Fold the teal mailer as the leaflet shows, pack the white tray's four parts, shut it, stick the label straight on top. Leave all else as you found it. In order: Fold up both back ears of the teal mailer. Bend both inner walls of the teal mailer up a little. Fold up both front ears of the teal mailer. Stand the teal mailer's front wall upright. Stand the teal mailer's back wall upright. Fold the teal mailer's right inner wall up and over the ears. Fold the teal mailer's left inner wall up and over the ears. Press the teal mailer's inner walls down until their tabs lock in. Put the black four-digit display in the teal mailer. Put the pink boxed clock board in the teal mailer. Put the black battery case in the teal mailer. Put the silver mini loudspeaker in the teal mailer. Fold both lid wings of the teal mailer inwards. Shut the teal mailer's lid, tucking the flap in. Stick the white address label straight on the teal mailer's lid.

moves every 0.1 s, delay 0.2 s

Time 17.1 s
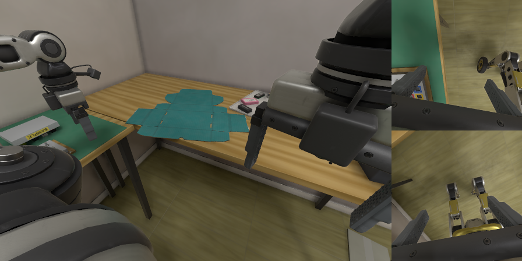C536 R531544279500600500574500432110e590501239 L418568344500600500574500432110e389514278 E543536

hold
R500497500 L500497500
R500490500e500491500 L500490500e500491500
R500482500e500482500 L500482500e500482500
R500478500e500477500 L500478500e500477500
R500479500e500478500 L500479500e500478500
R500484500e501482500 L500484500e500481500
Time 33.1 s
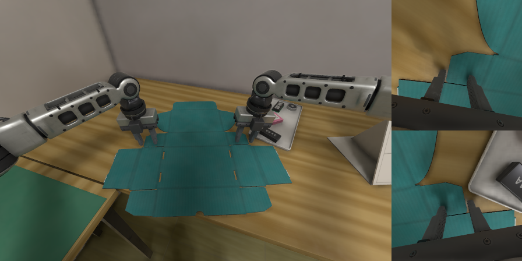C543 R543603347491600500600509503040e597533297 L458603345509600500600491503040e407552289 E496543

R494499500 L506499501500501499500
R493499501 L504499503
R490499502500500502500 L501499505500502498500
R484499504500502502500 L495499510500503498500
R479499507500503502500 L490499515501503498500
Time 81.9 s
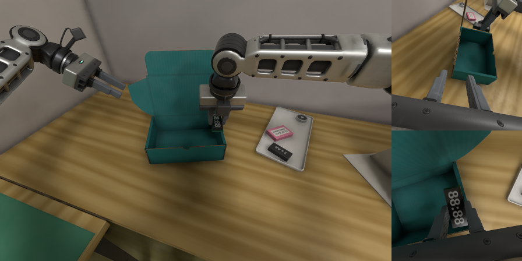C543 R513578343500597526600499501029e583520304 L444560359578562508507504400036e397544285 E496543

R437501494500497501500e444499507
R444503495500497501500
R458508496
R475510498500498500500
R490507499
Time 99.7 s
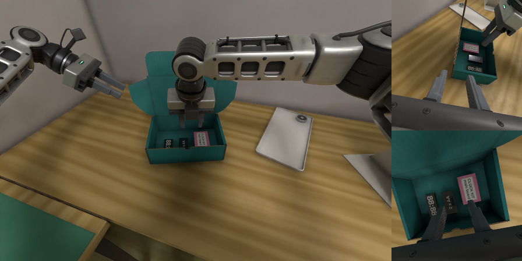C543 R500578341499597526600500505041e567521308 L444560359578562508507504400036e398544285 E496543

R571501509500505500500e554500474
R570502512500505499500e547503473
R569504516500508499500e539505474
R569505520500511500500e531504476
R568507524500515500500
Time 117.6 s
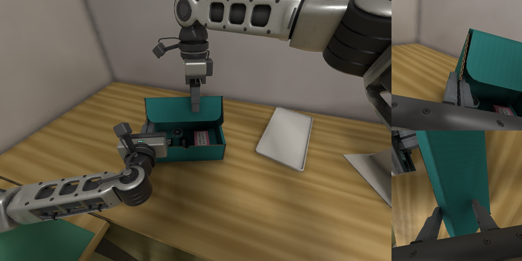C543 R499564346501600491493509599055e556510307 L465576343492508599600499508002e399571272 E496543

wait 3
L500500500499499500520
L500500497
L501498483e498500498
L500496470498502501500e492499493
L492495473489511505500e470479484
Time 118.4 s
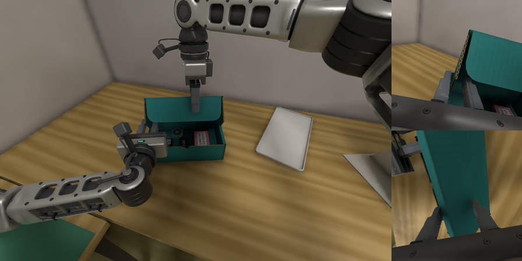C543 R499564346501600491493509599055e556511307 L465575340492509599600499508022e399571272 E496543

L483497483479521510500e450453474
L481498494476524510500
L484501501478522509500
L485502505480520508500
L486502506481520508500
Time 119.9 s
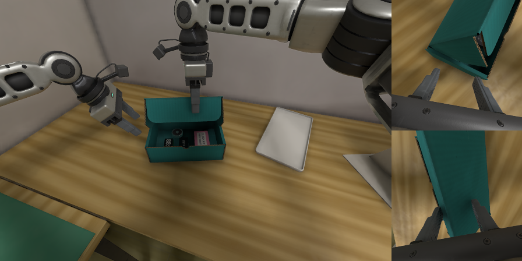C543 R499565346501600491493509599055e556511307 L457579342541591509515503401073e390533280 E496543

L509514505
L503505502
hold
hold
L500506501500501500500
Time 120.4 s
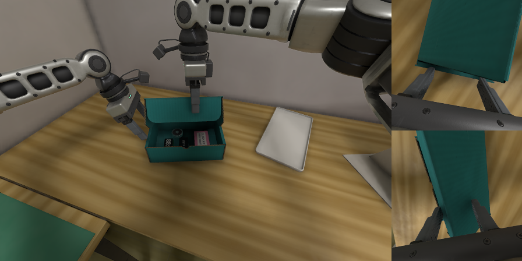C543 R499565346501600491493509599055e556511307 L461584344537593502506500400080e396535286 E496543

R500502501500500500503 L500511501
R501503497502501500500 L500511501e501500501
R501505492505502501500 L500507501e500499500
R502509491510502501500 L500508501
R501514492514501501500
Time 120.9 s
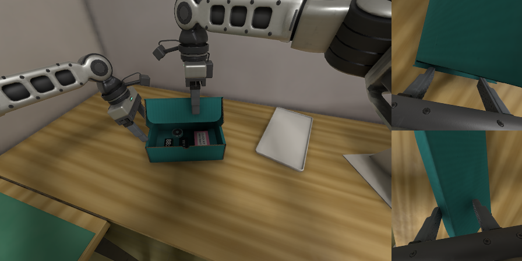C543 R499565345501600493494507600058e557510308 L461586344538593502505500400080e397535286 E496543

R501518493517500501500e518493496
R501520494517500501497e515494496
R501519496516500501500e510494496
R501518497514500501500
R501517498513500500500
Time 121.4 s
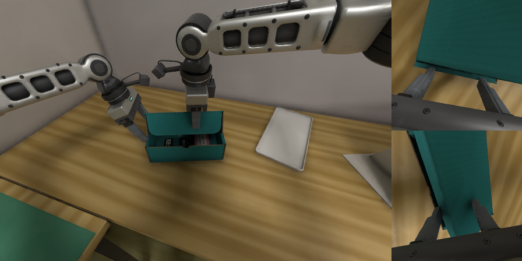C543 R500573339499598522495478597055e568507305 L461586344538592502505500400080e397535286 E496543

R501516498513500500505
R501516498513500500500
R500515497510500501511
R500512495501500500500
R500508493491500500506
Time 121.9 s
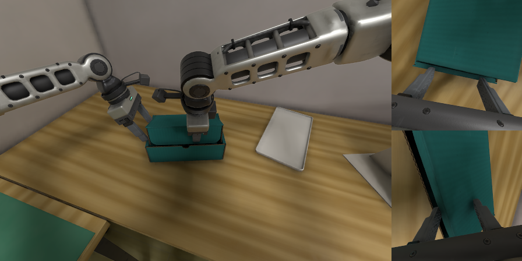C543 R500580337498590543495457590068e568506305 L461586344538592502505500400080e397535286 E496543

R501509492484500499500
R500510492481500498503
R500511492481499498500
R500511494482499499500
R500510496486500500500e495511504
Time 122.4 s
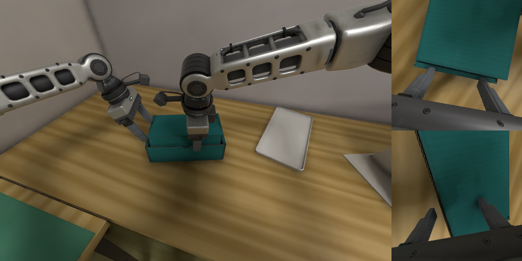C543 R500584333499598520495480598078e568511306 L461586344538592502505500400080e397535286 E496543

R500509497490500500500e495507503
R500507498494500499500
hold
R500504499
hold
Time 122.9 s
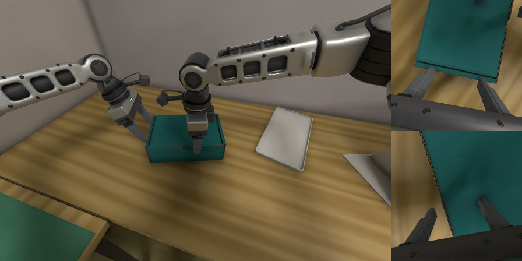C543 R500587332500600506495494600078e566514308 L461586344538592502505500400080e397535286 E496543

hold
R500501499 L499507501
R501489500 L499502501500500501500
R504476501500499501500 L499496501
R508475507508493506500 L498489501500501501500
R512484511516487510460 L497483501500501501460
R512491513523482514460e544498485 L492483501501501503460
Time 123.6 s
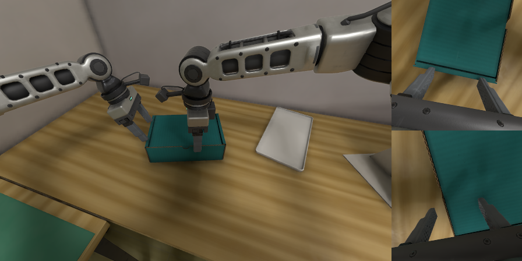C543 R501581332498600508493492599078e571511305 L461585344538593502505500400080e397534286 E496543

R510494513527480516473e550504481 L486485500501500506460
R510494512528479517500e553513477 L479488499501500511481
R511494512528478517500 L475490499501500515500
R513494512528478517500 L475493499501500515500
R513493511528479517500 L476494499501499513500
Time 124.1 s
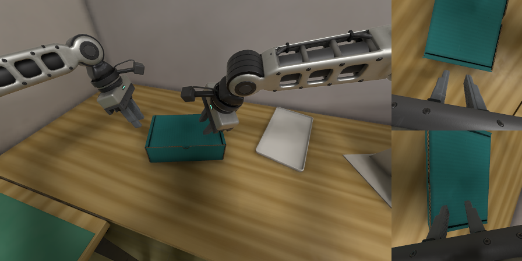C543 R507576339464582544470445578030e597515295 L453577344526596503504502400028e396528285 E496543

R513493509527480517500 L478495499501499511500
R513494508526481516500 L480496500501500510500
R512494506522483513500 L483497500501500509500
R509496504517487509500 L487497500500500507500e500492499
R504497502509493505500 L492498500500500504500
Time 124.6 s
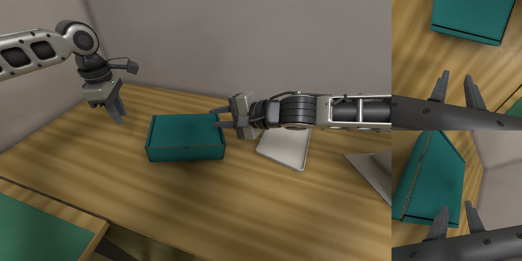C543 R514573344426541554472409530030e615531279 L442574344505600505504505400028e395524284 E496543

R501499501503498502500
hold
R500500500
hold
B498500494
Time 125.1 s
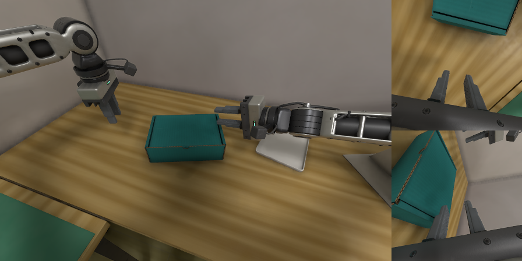C543 R516572345419530551475404516030e617534277 L439574344500600505504505400028e395522284 E496543

B494500484
L501499499 B490500472
R501500499 L502499499 B487500461
B484501450
R501500500 B480501441
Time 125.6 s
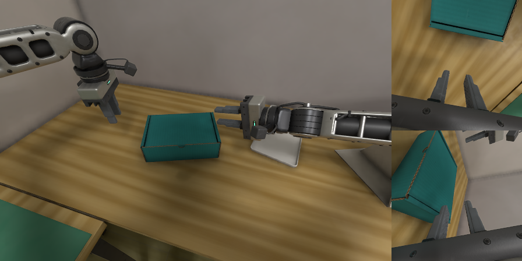C543 R516572345419530551475404516030e618534274 L439574344500600505504505400028e396522285 E496543

L500500500 B477501434
R501500499 B476502428
L501500500 B475502424
R500500500 B474502421
B473502420
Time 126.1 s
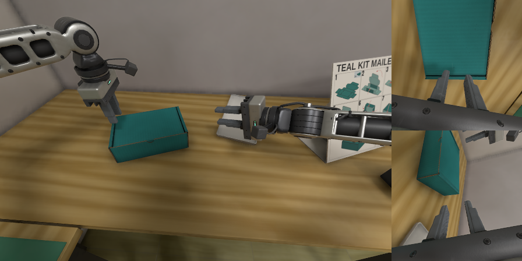C543 R516572345419530551475404516030e618534272 L439574344500600505504505400028e397522286 E496543

B474502421
B475502425
B477502429
B479501435
B481501443
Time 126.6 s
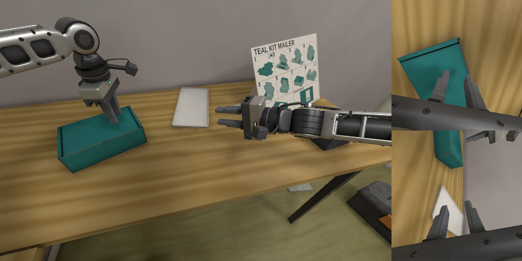C543 R516572345419530551475404516030e618534272 L440574344500600505504505400028e397522286 E496543

B484501453
L499500500 B487501463
B491500473
R499501501 L499500500 B495500485
R498501501 L498500500
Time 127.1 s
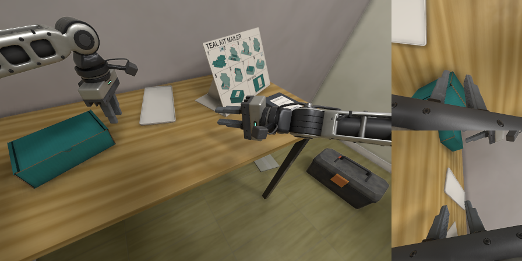C543 R516572345419530551475404516030e617534275 L439574344500600505504505400028e396523285 E496543

hold
hold
L501500500
hold
hold
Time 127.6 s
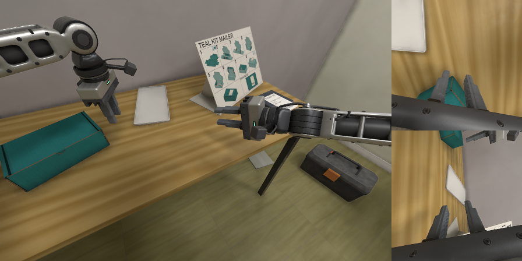C543 R516572345419530551475404516030e617535277 L439574344500600505504505400028e395523284 E496543

R516501504501501501500
R534502509502502502500
R549503512502503504500
R555503514503503505500
R558504515503503504500
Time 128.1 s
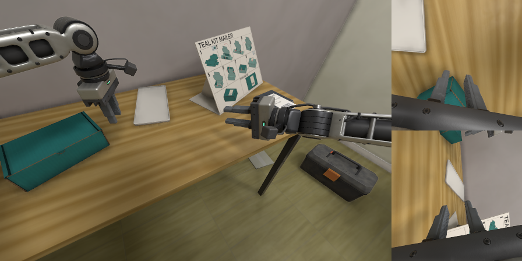C543 R528573348420526553479403515030e620533271 L439574344500600505504505400028e395523284 E496543

R559504515503503504500
R559504515503504504500
R560504515503504504500
R559503515504504505500
R559504515504504505500e499503504
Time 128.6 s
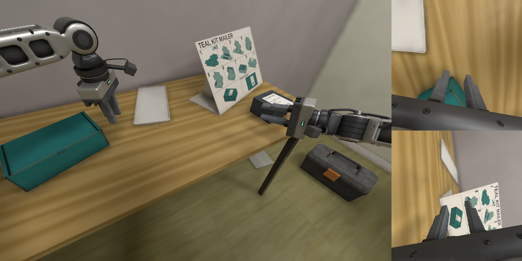C543 R557575355421517559486402511030e624533263 L439574344500600505504505400028e395523284 E496543

R559504515503503504500
R558503516503503504500
R555508518503504504500
R548514519503504504500
R524520518
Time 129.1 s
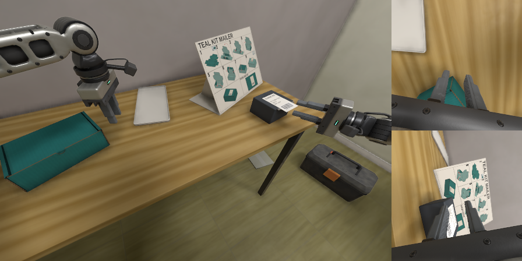C543 R588577363424507565495400505030e623536265 L439574344500600505504505400028e395523284 E496543

R500524516501501501500
R491517510
hold
hold
R500500500
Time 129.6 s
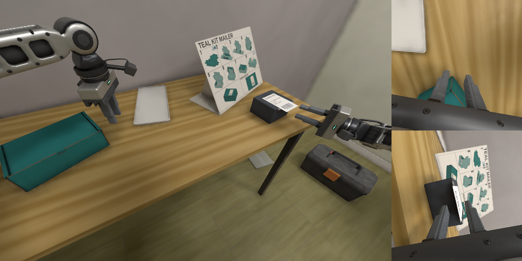C543 R595586370425503567498400503030e615545276 L439574344500600505504505400028e395523284 E496543

R499500502
R493501512
R487501522500500500470
R488502519
R495501509
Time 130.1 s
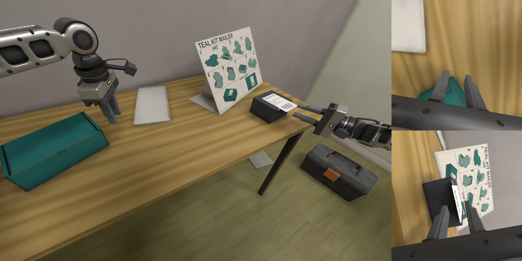C543 R593586375425503567498400503016e612547280 L439574344500600505504505400028e395523284 E496543

hold
hold
hold
R498497503
R498491503e504489499
R498483503
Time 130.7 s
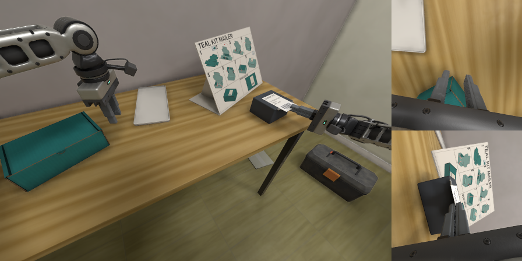C543 R592586377425503567498400502000e611548282 L439574344500600505504505400028e395523284 E496543

R498478502
R498473496499501499500
R493471491498502498500
R477478488496503496500
R461488486493504495500
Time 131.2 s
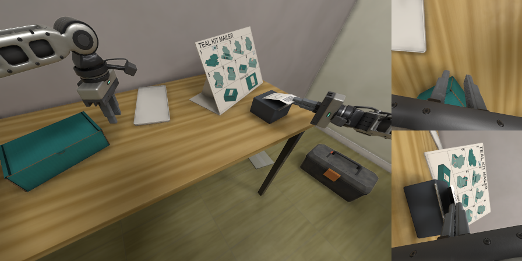C543 R591577377426504567498400503000e615540278 L439574344500600505504505400028e395523284 E496543

R451494484492505494500
R448495483492505493500
R446495483492505492500e504487491 Le500501500
R446495483492506492500e500485498
R447495483491506493500
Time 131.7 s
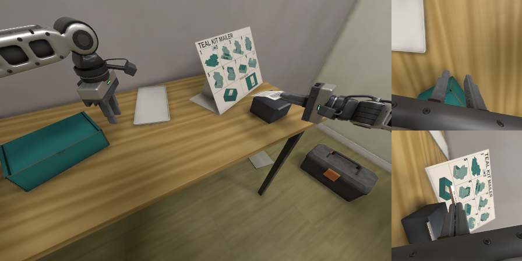C543 R568569368434521572487402517000e623530265 L439574344500600505504505400028e395523284 E496543

R448497482491505493500
R448499481492506493500
R449501480494506494500
R451503479499507497500
R454502480506509502500e484522528
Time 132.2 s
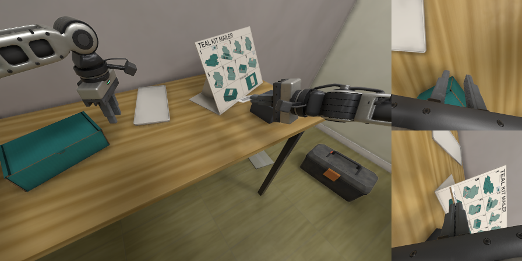C543 R540567359446540574478408533000e619524272 L439574344500600505504505400028e395523284 E496543

R455502479511511506500e477529532 Le500500500
R454502477514511507500e469533537
R454504475514511507500e457538540
R454504475513511507500e446540539
R459504477512510506500e443540531
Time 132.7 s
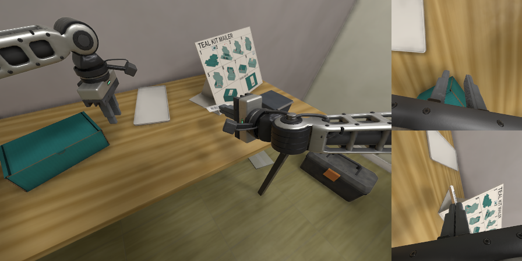C543 R515569347458525587488403522000e604539290 L439574344500600505504505400028e395523284 E496543

R466504480510509505500e447534522
R478503487507506504500
R491501494
hold
hold
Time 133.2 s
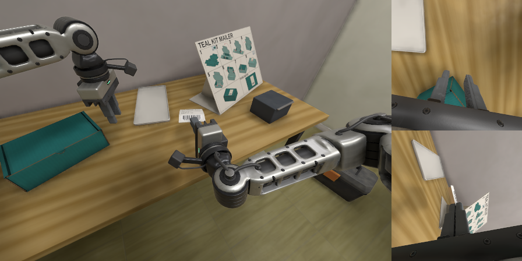C543 R497570337469505595500400506000e583554301 L439574344500600505504505400028e395523284 E496543

R500500501
B501500503
B504500512
B508500523
L499500500 B512500535
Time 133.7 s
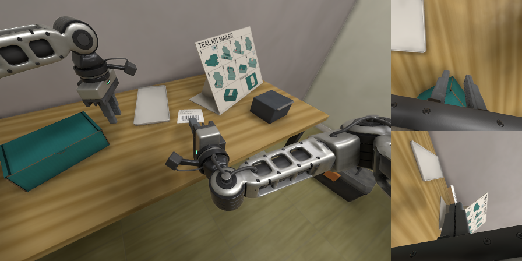C543 R497570337469505595500400506000e582554302 L439573344500600505504505400028e395523284 E496543

R499500500 L499500500 B515501545
R499500500 L499500500 B518501555
B521501563
L499501500 B523501569
R499500500 B525502574
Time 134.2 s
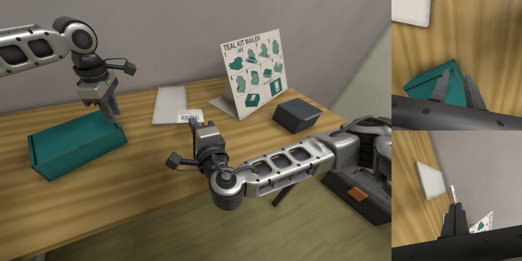C543 R497570337469505595500400506000e581554304 L439573344500600505504505400028e393523282 E496543

B526502578
B526502579
B526502579
L500499499 B526502577
B524502573
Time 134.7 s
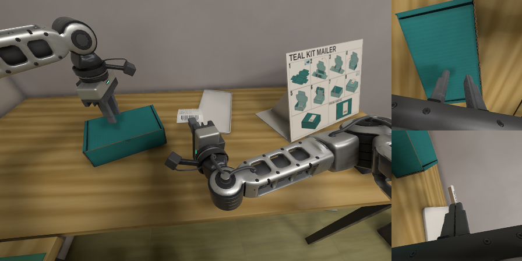C543 R497570337469505595500400506000e580554304 L439574344500600505504505400028e393523282 E496543

L500500500 B522501567
B520501561
B518501552
B514501542
R501500500 L501500500 B510500532
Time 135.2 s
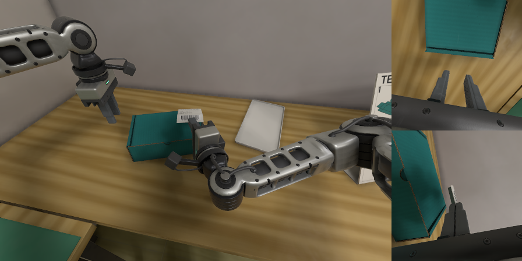C543 R497570337470505595500400506000e581554303 L439573344500600505504505400028e393523283 E496543

B506500521
B503500509
R501500500 L501500500
hold
hold
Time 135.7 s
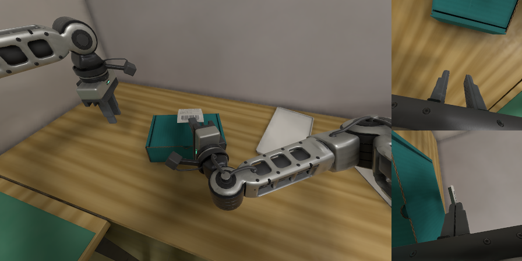C543 R497571337469505595500400506000e583554300 L439574344500600505504505400028e395523284 E496543

hold
R500506500 L515501503
R501511500 L532501506
R501509500 L546502509
L552502509
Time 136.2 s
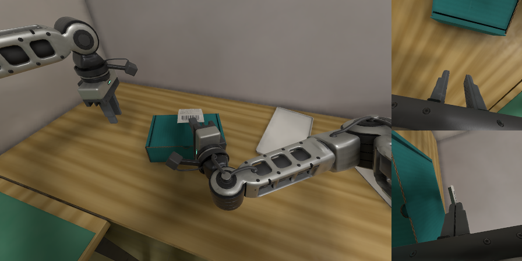C543 R497572337469505595500400506000e583555300 L443574345500600505504505400028e399523287 E496543

L553502509500499500500e539498522
L550502509e540496519
L541501508
L530501506
L515500503
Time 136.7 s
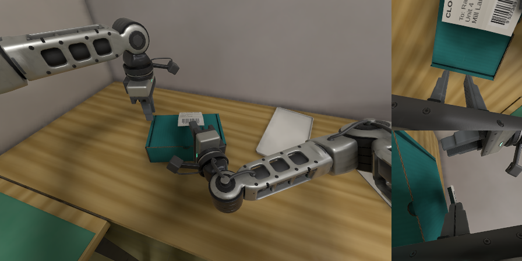C543 R497573337469505595500400506000e583556300 L467575349499600504505504400028e415522296 E496543

L505501501
hold
L500500500
R501500499
R502500497
R503502495
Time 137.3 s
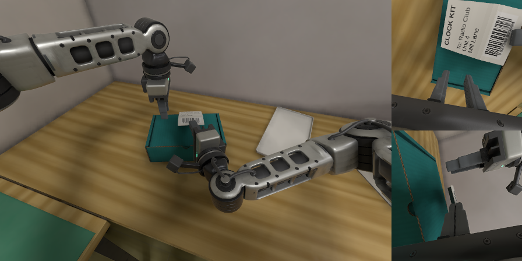C543 R497573337469505595500400506000e583555300 L476575350500600505505505400028e422522299 E496543

R502508496498500499500
R501514499496500499500 L502501501
R500515500494500500500 L513504506
R500513500493500500500 L526509511
R501511500492500500500e500497500 L537513515
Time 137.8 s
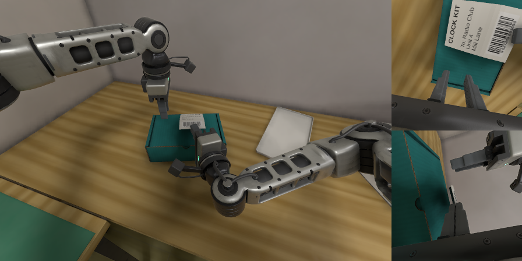C543 R498577335469509595499400510000e584557299 L476575351500600505505505400028e425523300 E496543

R500509499491500499500 L540515517501500500500
R500507499492500499500 L535517513
R500505498493500500500 L526519508
R500503499496500500500 L513517504
L504512501
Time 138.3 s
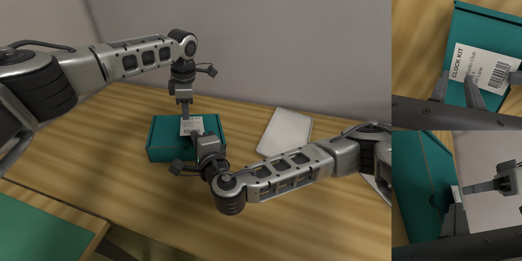C543 R498583335470523592499403524000e584557299 L494583358500600505505505400028e446528303 E496543

L500507500
hold
hold
R499497500499500500514
R500495499
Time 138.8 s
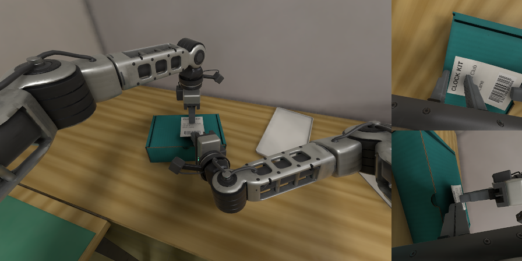C543 R498583335470525592499403526000e584557299 L496586358500600505504505400028e447530303 E496543

R500496492
R502498487500500499500
R504497484498501495500
R508494485495503492500 L500505501
R519492491494504493500 L500500500
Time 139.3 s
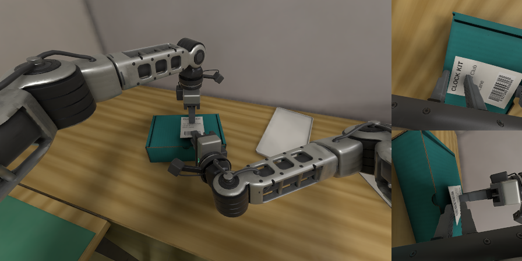C543 R498581332470526592498404527014e584557299 L496586358500600505504505400028e447530303 E496543

R531493499494505496500e521486495 L500494497
R542492507494506498500e536480488 L501490487499500500500
R547491513494505499500e546477478 L501490475498500500500
R550491517492505499500e549473472 L501497466496500500500e477494500
R550491519489505498536 L501503464496500500500e480496499
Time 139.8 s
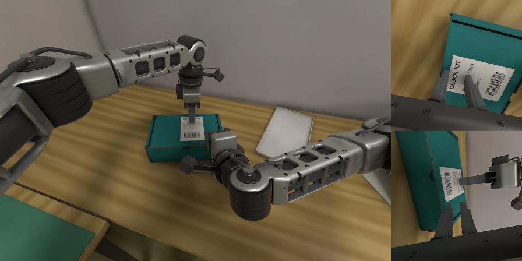C543 R514577329481539590491408538014e597548294 L497583354500600504504504400028e443527303 E496543

R547491519487505498500 L501508474497500500500e487501499
R544491518487505498500 L501511487e493506499
R538492515487506498500 L500512496
R532492511488505499500 L500509499
R523493507490505499500 L500507500503500500500
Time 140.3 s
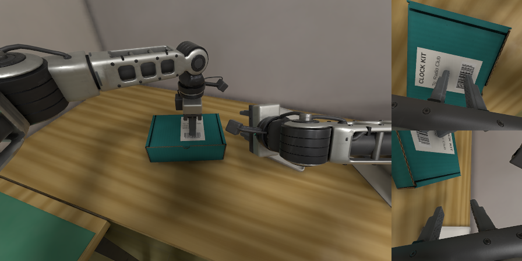C543 R539572339490557581493418557050e615535279 L497587342500600500504500400028e437529302 E496543

R516496505492505499500 L500505500506500500500
R508499503 L499491499504500500500
L497476498501500500522
L485465491
L471464482e466479491
